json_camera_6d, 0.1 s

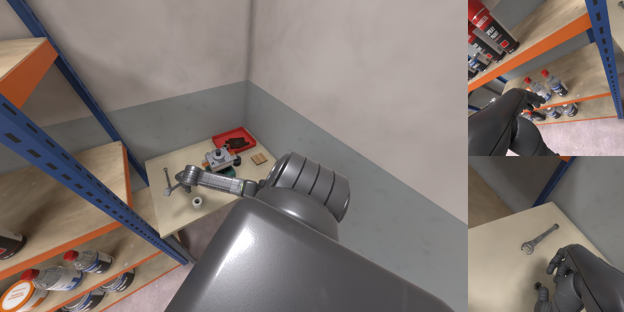R -247 162 793, 0 68 73, -69 -53 49, 12, tips 17 28 107, 17 67 108, 7 43 74, -10 40 66, -21 39 59. L -394 440 377, 0 67 74, 80 44 -40, 96, tips 15 12 123, 21 -106 124, 4 -106 125, -13 -107 122, -28 -104 102. Base. Head -58 47. Camera 717, 0 -68 -74
{"right": {"position": [-0.247, 0.162, 0.793], "rotation": [-0.721, 0.508, -0.472, -0.693, -0.528, 0.490], "gripper": 0.012, "thumb": [0.017, 0.028, 0.107], "index": [0.017, 0.067, 0.108], "middle": [0.007, 0.043, 0.074], "ring": [-0.010, 0.040, 0.066], "little": [-0.021, 0.039, 0.059]}, "left": {"position": [-0.394, 0.440, 0.377], "rotation": [0.597, -0.592, 0.541, 0.802, 0.441, -0.403], "gripper": 0.096, "thumb": [0.015, 0.012, 0.123], "index": [0.021, -0.106, 0.124], "middle": [0.004, -0.106, 0.125], "ring": [-0.013, -0.107, 0.122], "little": [-0.028, -0.104, 0.102]}, "base": [0.000, 0.000, 0.000], "head": [-1.013, 0.827]}

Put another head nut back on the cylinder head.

{"right": {"position": [-0.245, 0.165, 0.797], "rotation": [-0.722, 0.507, -0.471, -0.692, -0.530, 0.490], "gripper": 0.012, "thumb": [0.017, 0.028, 0.107], "index": [0.017, 0.067, 0.108], "middle": [0.007, 0.043, 0.075], "ring": [-0.010, 0.041, 0.065], "little": [-0.021, 0.039, 0.059]}, "left": {"position": [-0.394, 0.440, 0.377], "rotation": [0.597, -0.591, 0.542, 0.802, 0.441, -0.403], "gripper": 0.096, "thumb": [0.015, 0.012, 0.123], "index": [0.021, -0.106, 0.124], "middle": [0.004, -0.106, 0.125], "ring": [-0.013, -0.107, 0.122], "little": [-0.028, -0.104, 0.102]}, "base": [0.000, 0.000, 0.000], "head": [-1.012, 0.826]}
